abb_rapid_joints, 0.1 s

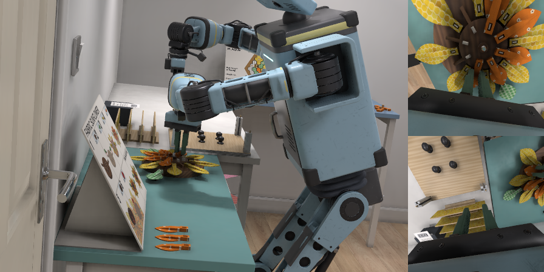R joints 122 73 -98 121 -86 91 -132, 404 -355 202, 0 0 -100, 1 100 0, 28. L joints 91 -5 -91 86 70 -89 -20, 378 -115 50, 0 -1 -100, 93 -37 0, 12. Torso joints 450. Base. Camera 513 1969 587, -10 -97 -22, -99 7 11
T_ROB_R: MoveAbsJ [122.1,72.8,-97.9,120.5,-86.0,90.6,-132.2], vmax, fine, tool0;
T_ROB_R: g_MoveTo 28.5;
T_ROB_L: MoveAbsJ [91.1,-4.8,-90.9,86.3,70.0,-89.1,-20.3], vmax, fine, tool0;
T_ROB_L: g_MoveTo 11.5;
Set_torso [449.7];
Set_base [0.0,0.0,0.0];

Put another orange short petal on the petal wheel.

T_ROB_L: g_MoveTo 28.5;
Set_base [0.0,0.1,0.0];
